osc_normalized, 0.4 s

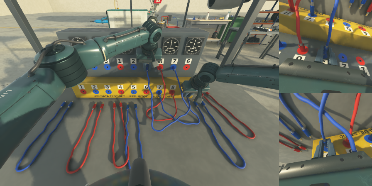R 563 -265 57, 43 -1 -91, 1 100 0, 14. L 636 -41 182, 43 0 -90, 1 100 0, 14. Base. Head 0 40. Camera 113 0 443, 77 0 -64, 0 -100 0

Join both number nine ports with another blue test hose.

[0.027, 0.000, 0.001, 0.000, 0.000, 0.000, 1.00, 0.027, 0.000, 0.001, 0.000, 0.000, 0.000, 1.00, 0.000, 0.000, 0.000, 0.000, 0.000]
